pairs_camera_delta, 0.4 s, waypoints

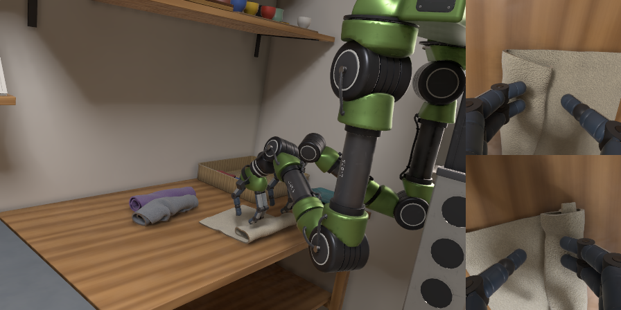R 154 167 1396, -18 95 27, 69 32 -65, 38, tips 0 -28 146, 12 27 147, -12 27 147. L 41 182 1272, -17 95 27, -76 -30 58, 40, tips 0 29 145, 12 -28 147, -12 -28 147. Base. Camera 533, 13 -96 -23

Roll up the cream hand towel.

R: position x=-25 y=-17 z=+21 rotation rx=-2.2 ry=+0.3 rz=-2.5 grip=-1 thumb thumb_x=+0 thumb_y=+0 thumb_z=+0 index index_x=+0 index_y=-1 index_z=+0 middle middle_x=+0 middle_y=+0 middle_z=+0 | L: position x=-27 y=-16 z=+19 rotation rx=-2.3 ry=+0.3 rz=-2.4 grip=-3 thumb thumb_x=+0 thumb_y=-2 thumb_z=+1 index index_x=+0 index_y=+1 index_z=+1 middle middle_x=+0 middle_y=+1 middle_z=+0 | base forward=+0 left=+0 turn_left=+0.0
